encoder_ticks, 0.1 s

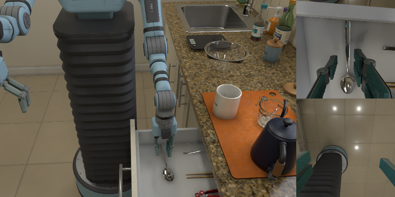R joints 70 0 45 0 -115 0, 553 -212 358, 0 0 -100, 0 -100 0, 120. L joints 31 4 48 4 -76 1, 455 249 48, 6 0 -100, -8 100 0, 32. Torso joints 487. Camera 1135 143 829, -79 6 -61, 7 100 1
2842,2048,2564,2048,737,2048,120,2399,2098,2594,2092,1187,2064,32,487

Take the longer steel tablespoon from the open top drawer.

2843,2048,2562,2048,738,2048,120,2397,2099,2594,2093,1190,2064,32,487
